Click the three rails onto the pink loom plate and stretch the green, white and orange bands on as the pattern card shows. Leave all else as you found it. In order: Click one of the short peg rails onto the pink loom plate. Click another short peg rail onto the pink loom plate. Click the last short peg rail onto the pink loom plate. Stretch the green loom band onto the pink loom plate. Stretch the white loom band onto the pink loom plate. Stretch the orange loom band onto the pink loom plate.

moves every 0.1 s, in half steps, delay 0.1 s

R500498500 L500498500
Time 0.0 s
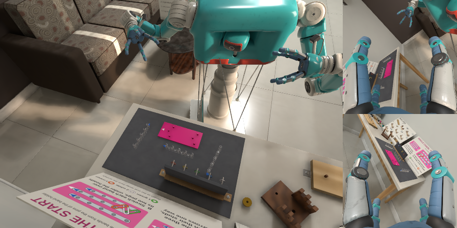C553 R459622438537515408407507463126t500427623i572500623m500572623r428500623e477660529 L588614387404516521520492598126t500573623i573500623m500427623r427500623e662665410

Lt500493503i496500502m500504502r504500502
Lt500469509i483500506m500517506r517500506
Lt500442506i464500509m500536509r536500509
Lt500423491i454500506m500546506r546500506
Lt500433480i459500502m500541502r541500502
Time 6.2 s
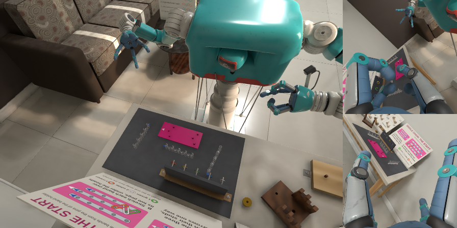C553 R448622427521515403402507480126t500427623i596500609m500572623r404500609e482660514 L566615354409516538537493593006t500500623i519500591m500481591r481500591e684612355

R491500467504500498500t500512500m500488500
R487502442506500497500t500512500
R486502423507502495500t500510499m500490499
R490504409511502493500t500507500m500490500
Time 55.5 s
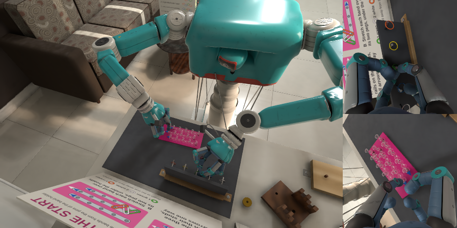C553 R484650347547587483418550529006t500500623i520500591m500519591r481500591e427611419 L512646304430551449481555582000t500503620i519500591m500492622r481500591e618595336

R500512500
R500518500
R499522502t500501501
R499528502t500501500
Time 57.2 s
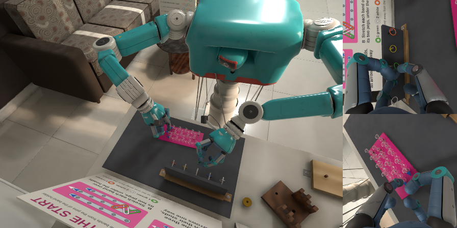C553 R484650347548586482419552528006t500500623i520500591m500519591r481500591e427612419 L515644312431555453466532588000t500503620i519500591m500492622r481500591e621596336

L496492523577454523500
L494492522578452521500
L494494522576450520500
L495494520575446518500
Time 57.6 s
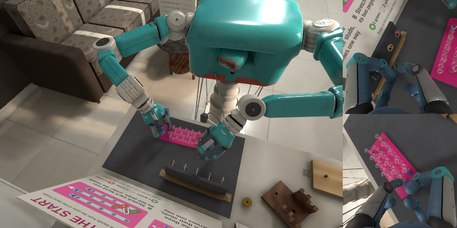C553 R484650347548586482419552528006t500500623i520500591m500519591r481500591e426612419 L515643318434566465437477574000t500503620i519500591m500492622r481500591e621599335

L493494521575444513500e487510502
L493496521575442510500
L494496519572440507500
L494498519571438504500
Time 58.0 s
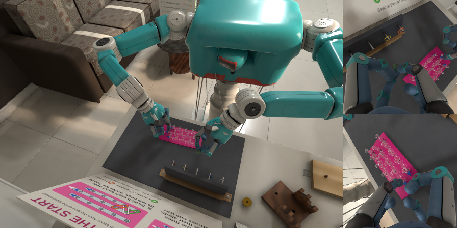C553 R484650347548586482419552528006t500500623i520500591m500519591r481500591e426612419 L514641324438576478421441519000t500503620i519500591m500492622r481500591e619602336

L491496520569436500500
L490498522570434498500
L490500522567434495500
L489504524565432491500
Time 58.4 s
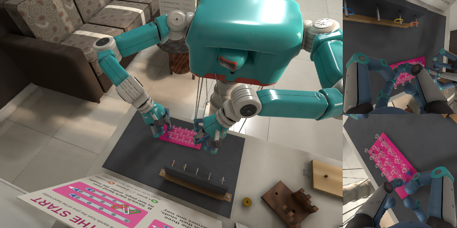C553 R484650347548586482419552528006t500500623i520500591m500519591r481500591e426612419 L512641329445583493429449451000t500503620i519500591m500492622r481500591e614604337

Rt500499501 L489506524560434488500
L491512520554440487500
L492516514544450488500
L493520508531462490500
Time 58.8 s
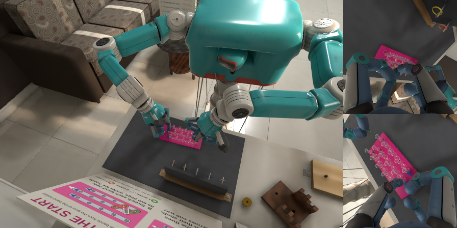C553 R484650347548586482419552528006t500500623i520500591m500519591r481500591e426612419 L511643335452588506462486409000t500503620i519500591m500492622r481500591e607605338

L496522502517478494500
L498520499508490498500
L498512499
L499504497501500498500
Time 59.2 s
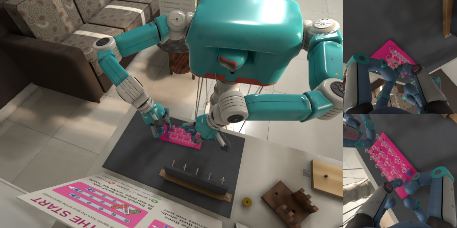C553 R484650347548586482419552528006t500500623i520500591m500519591r481500591e426612419 L510647336455589511480502402000t500503620i519500591m500492622r481500591e605607339

hold
hold
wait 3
L499502495
L497504494
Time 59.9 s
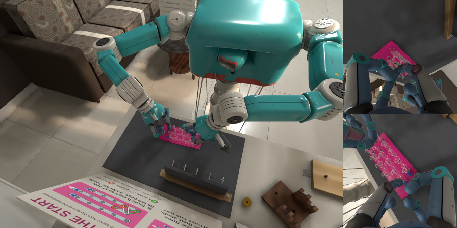C553 R484650347548586482419552528006t500500623i520500591m500519591r481500591e426612419 L510647336456589511480503402000t500503620i519500591m500492622r481500591e605607339

hold
hold
hold
L501506503500498500500
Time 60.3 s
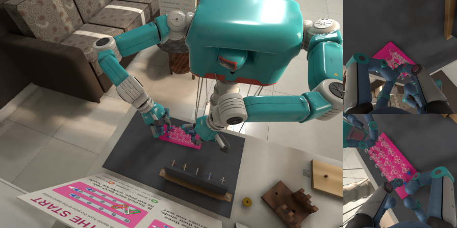C553 R484650347548586482419552528006t500500623i520500591m500519591r481500591e426612419 L510648336456589511480503402000t500503620i519500591m500492622r481500591e605608339

L505510507500496500500
L503510511
L500504512500498500500
L498502515
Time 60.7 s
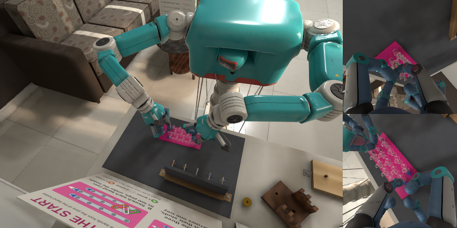C553 R484650347548586482419552528006t500500623i520500591m500519591r481500591e426612419 L511650338455589510482502402000t500503620i519500591m500492622r481500591e606608339

L499500513498502499500
L500500512493510500500
L500498512483518502500
L500498512473530503500
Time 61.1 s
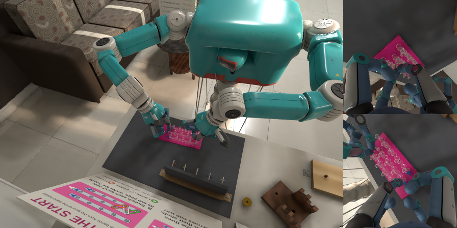C553 R484650347548586482419552528006t500500623i520500591m500519591r481500591e426612419 L511650342455589509477498403000t500503620i519500591m500492622r481500591e607608339

L501496514466542503500
L501498514461548501500
L498498515460550498500
Rt500498501 L497496514461552496500
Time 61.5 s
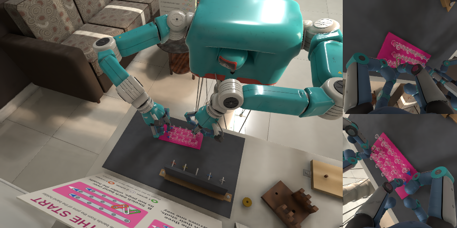C553 R484650347548586482419552528006t500500623i520500591m500519591r481500591e426612419 L512649345455589498449473418000t500503620i519500591m500492622r481500591e607605338

L498498515459552495500
L498500515460552493500
R502536501t500499501 L500504516462552490500
L501506514461552487500
